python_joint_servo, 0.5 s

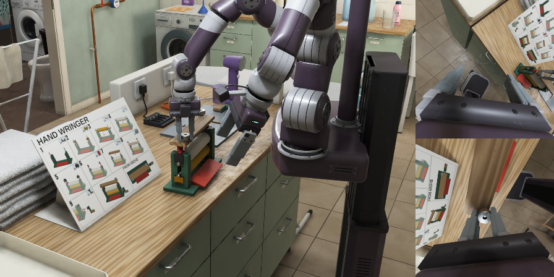R joints -26 32 10 101 -1 37 -80, 425 -14 207, 0 -1 -100, -96 -28 1, 28. L joints 70 -19 17 131 35 51 112, 232 369 359, 45 -8 -89, 36 -90 26, 94. Torso joints 852. Base. Camera 80 1403 836, 17 -90 -40, -98 -19 0
right.servo_j([-0.449, 0.550, 0.178, 1.768, -0.010, 0.652, -1.401])
right.gripper.move(0.028)
left.servo_j([1.221, -0.330, 0.300, 2.292, 0.611, 0.888, 1.958])
left.gripper.move(0.094)
torso.move(0.852)
base.move(0.000, 0.000, 0.000)

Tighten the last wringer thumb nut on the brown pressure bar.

right.servo_j([-0.450, 0.545, 0.194, 1.754, -0.009, 0.654, -0.306])
right.gripper.move(0.000)
